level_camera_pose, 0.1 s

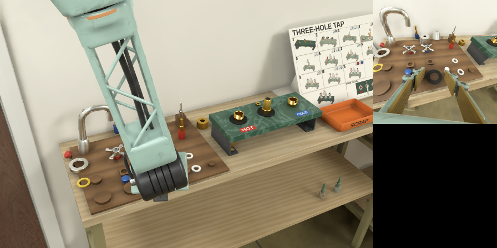R -68 686 745, -6 68 73, 100 0 9, 70. Camera 720, 0 57 82, 100 -1 0
R483671436494568573600500509070

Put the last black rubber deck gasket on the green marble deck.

R483671436494568573600499509046
